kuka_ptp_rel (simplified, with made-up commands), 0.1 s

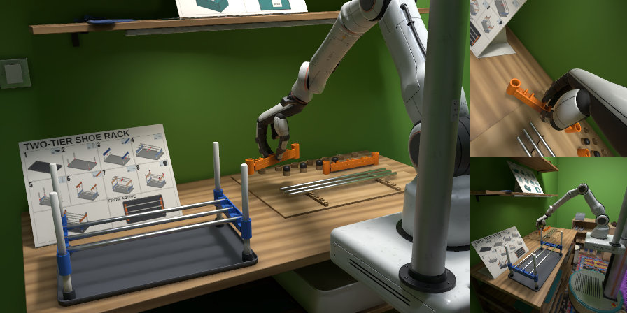R joints 6 31 95 37 28 -71, 750 8 146, 2 0 -100, 93 37 2, 18, tips 22 47 176, 33 87 178, 9 86 178, -14 60 80, -31 59 72. Torso joints 544. Base. Camera -592 727 602, 88 -38 -29, -41 -91 -4

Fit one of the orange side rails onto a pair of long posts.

PTP_REL {A1 -0.47, A2 -2.16, A3 1.70, A4 0.80, A5 2.92, A6 -4.40}
GRIP(3.2)
